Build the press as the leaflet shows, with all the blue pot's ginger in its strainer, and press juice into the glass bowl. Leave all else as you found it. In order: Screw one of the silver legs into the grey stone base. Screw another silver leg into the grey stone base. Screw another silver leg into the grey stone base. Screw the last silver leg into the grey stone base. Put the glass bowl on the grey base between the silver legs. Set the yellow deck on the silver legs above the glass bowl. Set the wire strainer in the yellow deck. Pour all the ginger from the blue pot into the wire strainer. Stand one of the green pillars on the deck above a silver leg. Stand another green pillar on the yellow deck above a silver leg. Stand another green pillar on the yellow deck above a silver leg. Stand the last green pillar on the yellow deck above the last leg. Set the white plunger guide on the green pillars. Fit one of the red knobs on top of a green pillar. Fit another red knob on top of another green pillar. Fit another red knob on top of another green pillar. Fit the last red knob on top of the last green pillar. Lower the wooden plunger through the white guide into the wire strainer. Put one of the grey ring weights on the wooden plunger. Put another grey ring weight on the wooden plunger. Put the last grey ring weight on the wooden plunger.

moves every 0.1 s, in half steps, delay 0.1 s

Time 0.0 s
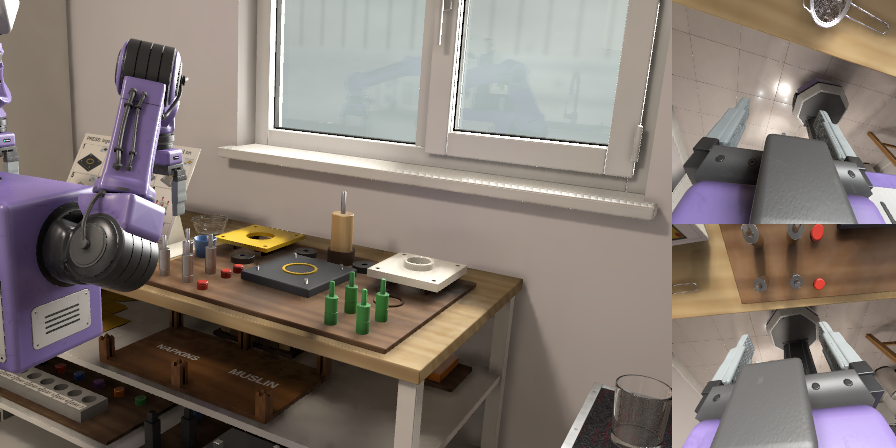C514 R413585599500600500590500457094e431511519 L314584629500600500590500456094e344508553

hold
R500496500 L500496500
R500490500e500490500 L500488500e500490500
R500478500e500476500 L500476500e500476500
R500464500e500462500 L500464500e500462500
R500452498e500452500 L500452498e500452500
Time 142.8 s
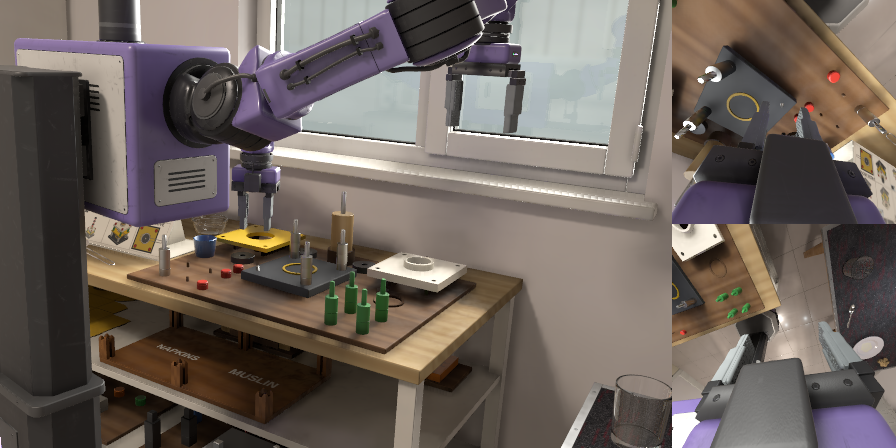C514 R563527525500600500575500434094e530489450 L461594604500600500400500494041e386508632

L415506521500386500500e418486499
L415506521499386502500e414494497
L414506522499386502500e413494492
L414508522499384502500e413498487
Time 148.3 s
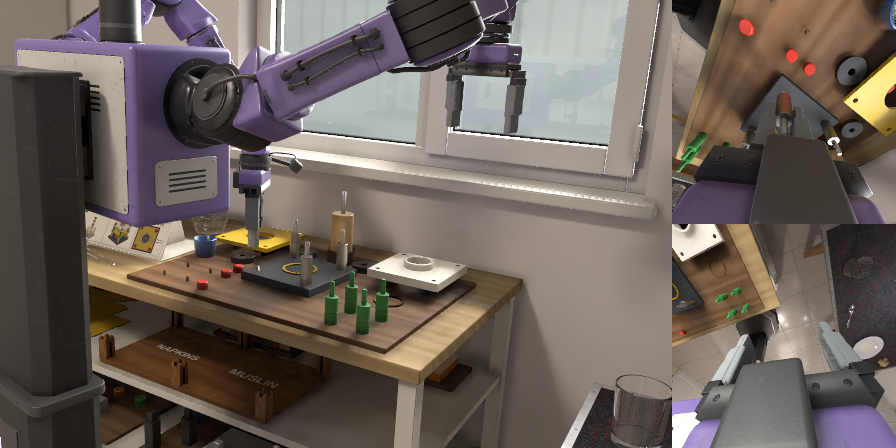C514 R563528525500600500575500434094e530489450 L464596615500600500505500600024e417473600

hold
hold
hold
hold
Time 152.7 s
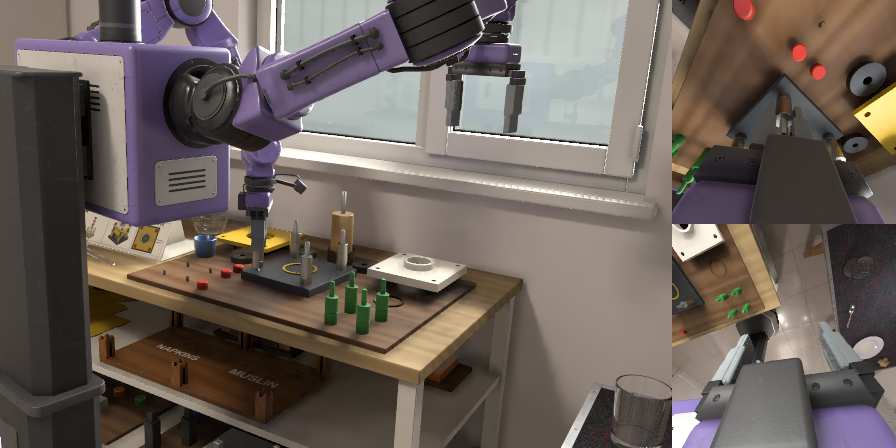C514 R563527525500600500575500434094e530489450 L465608615500600500501500600024e429480595

L502506501
L502506501
L503506499501500498500
L502508501
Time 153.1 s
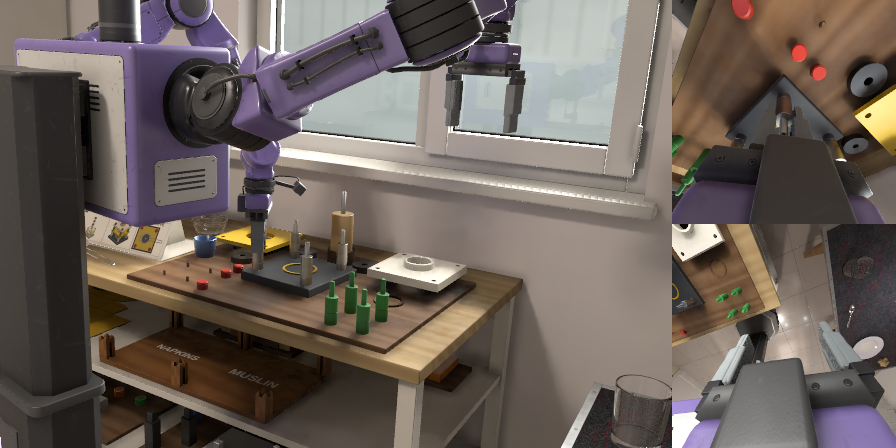C514 R563527525500600500575500434094e530489450 L465609615500600501501499600024e429481595

hold
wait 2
L500506500498500499500
hold
hold
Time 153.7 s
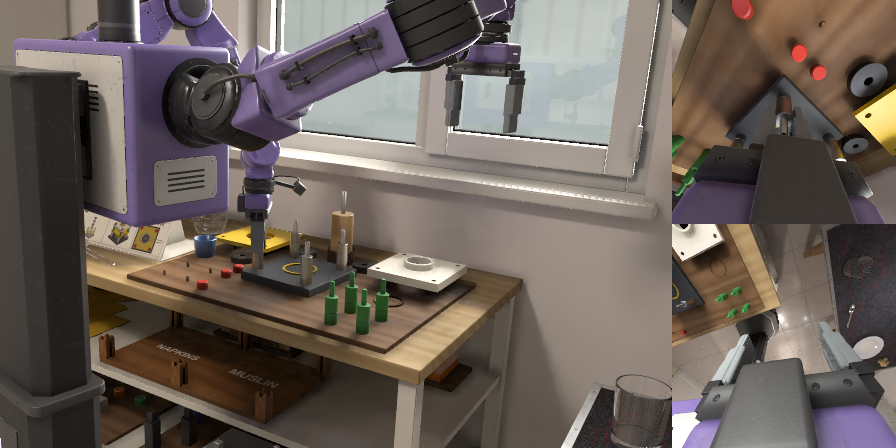C514 R563527525500600500575500434094e530489450 L465609615500600501501499600024e429481595

L502500501500500500500
hold
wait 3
L500502500500546500500
L500502500500594500500
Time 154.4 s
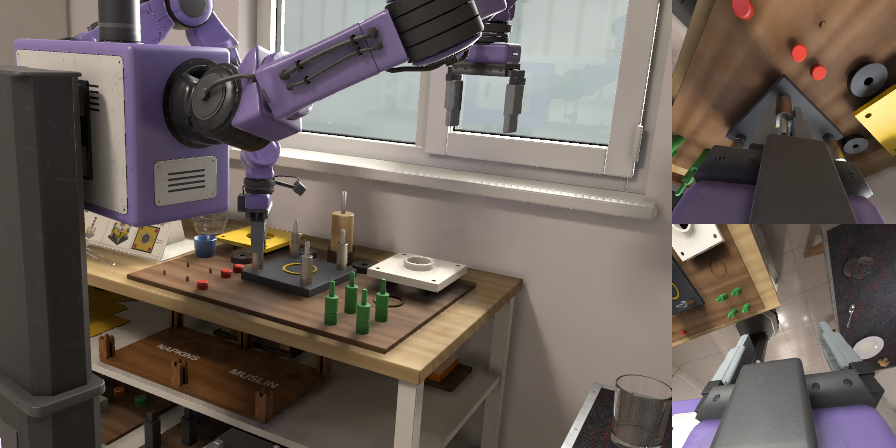C514 R563527525500600500575500434094e530489450 L465609615500600501506499600024e429481596

L499502502500628500500
L499502502500640500500e464510551
L499502502500644500500
L499502502500646500500
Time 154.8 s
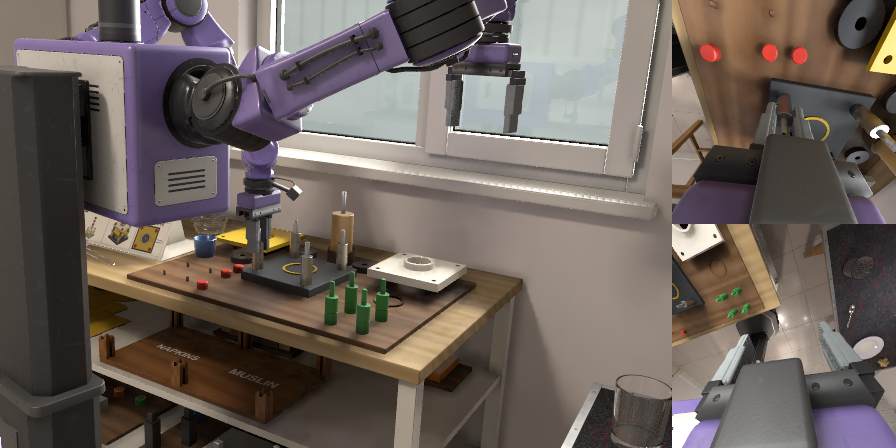C514 R563528525500600500575500434094e530489450 L465609615500600501574499567024e424482603

L499502502498646499500
L501502503498644499500e456526558
L501502503498644499500
L501502503498644499500e450536559
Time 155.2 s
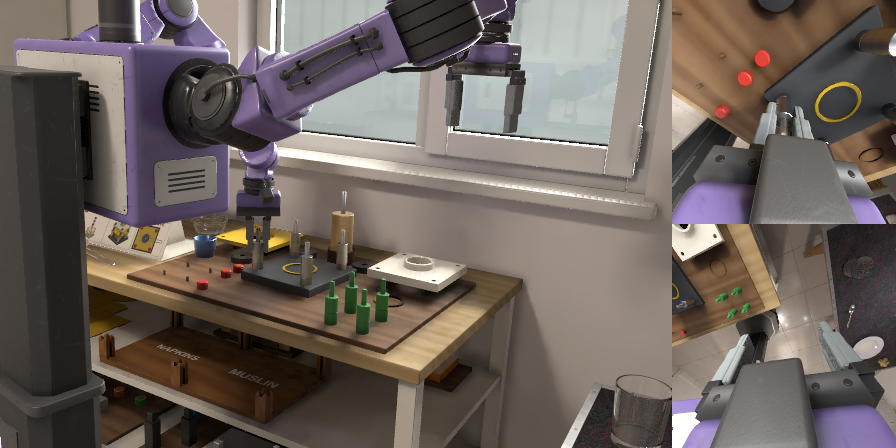C514 R563527525500600500575500434094e530489450 L465609614501600501600499490024e417485611

L501502503498646499500
L501502503500646500500e451544553
L501502503500646500500
L501502503500644500500
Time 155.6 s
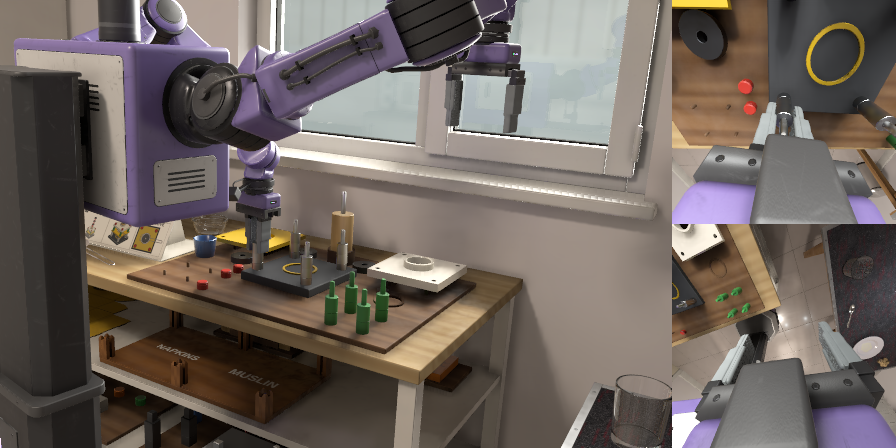C514 R563527525500600500575500434094e530489450 L465609615501600500559500419024e409491620

L501502503500644500500e461544536
L502502504500644500500
L502502504500646500500e467548530
L502504504500646500500
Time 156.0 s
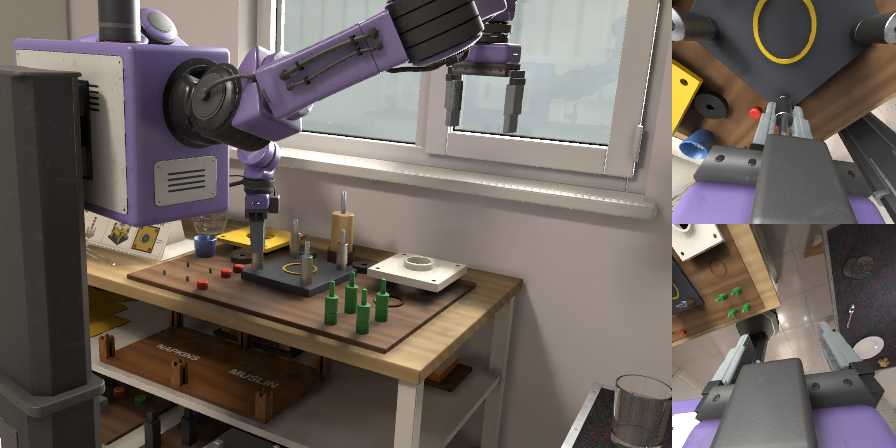C514 R563527525500600500575500434094e530489450 L464609615500600500490500400024e404496624

L503504502500646500500
L502504501500644500500e476540518
L502504501500644500500
L502504501500644500500e478540515
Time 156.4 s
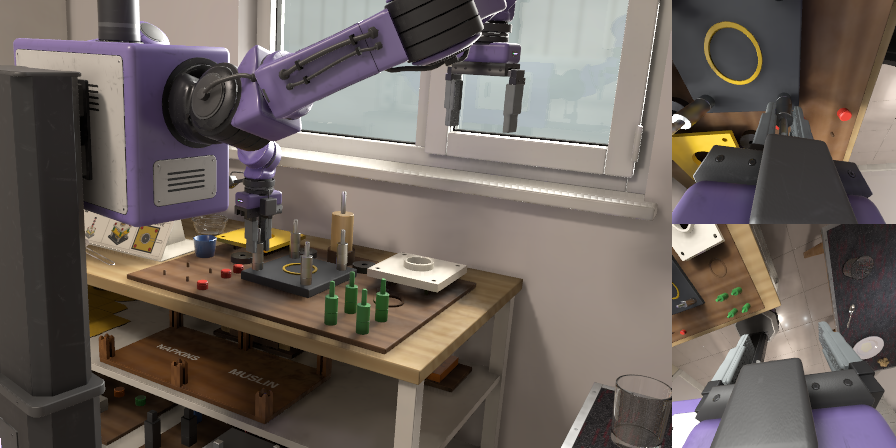C514 R563527525500600500575500434094e530489450 L465609615500600500414500449024e399504628

L502504501500646500500
L502504501500646500500
L502504501500646500500e486532508
L502504501500646500500
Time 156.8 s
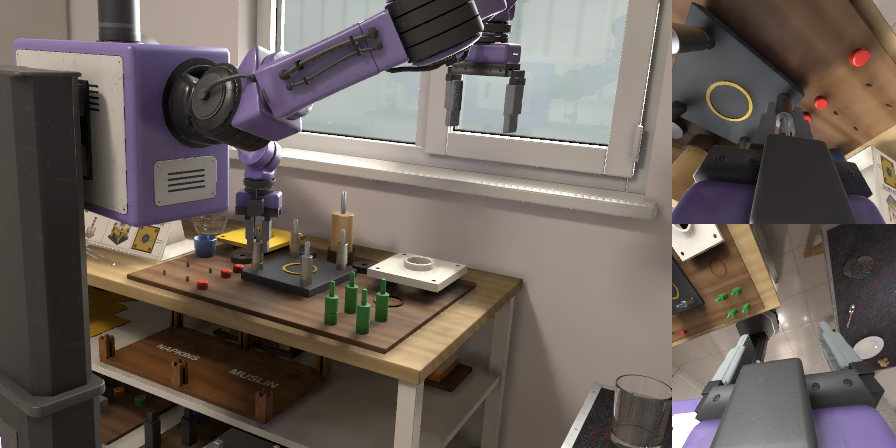C514 R563527525500600500575500434094e530489450 L465609615500600500405500530024e396509630

L502504501500646500500e484532507
L500504500500646500500
L500504500500646500500e485528505
L500504500500646500500
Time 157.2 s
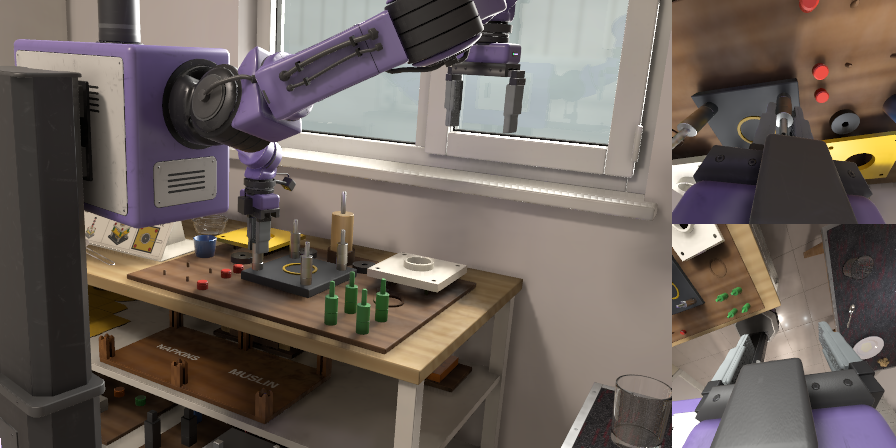C514 R563527525500600500575500434094e530490450 L465609615500600500459500591024e393514631

L500504500500646500500e488532505
L500504500500638500500
L499504502500598500500
L499504502500554500510
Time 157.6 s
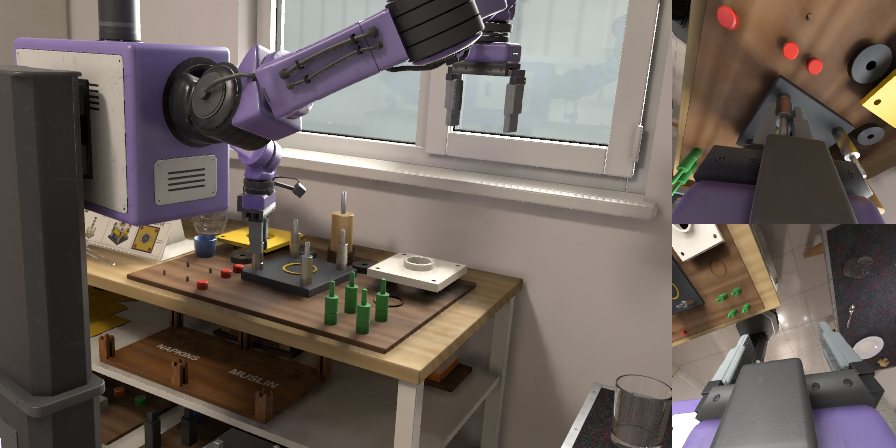C514 R563527525500600500575500434094e531489450 L465609615500600501534499594024e391518632

L499504502500520500509
hold
hold
hold
